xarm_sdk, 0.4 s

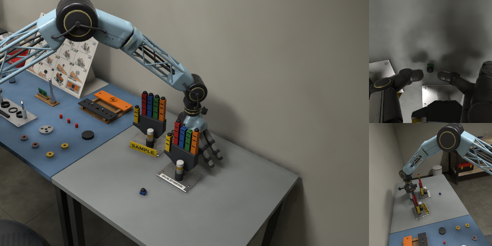R 871 -52 32, 1 -2 -100, 55 -84 3, 30, tips 0 -27 157, 30 122 159, 0 25 160, -30 125 157. Base. Camera 399 -1164 1022, 30 76 -58, 94 -32 7
arm.set_servo_cartesian([871.5, -52.0, 31.6, 178.4, 0.1, 33.3])
arm.set_gripper_position(165)
arm.move_thumb(0.0, -27.5, 157.3)
arm.move_index(30.3, 122.2, 159.3)
arm.move_middle(0.0, 25.5, 159.7)
arm.move_ring(-30.3, 124.5, 157.1)
base.move(0.0, 0.0, 0.0)

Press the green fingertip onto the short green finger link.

arm.set_servo_cartesian([872.5, -52.3, 27.1, 178.3, 0.0, 33.3])
arm.set_gripper_position(164)
arm.move_thumb(0.0, -26.9, 157.6)
arm.move_index(30.3, 125.8, 155.8)
arm.move_middle(0.0, 25.2, 159.3)
arm.move_ring(-30.3, 124.4, 157.2)
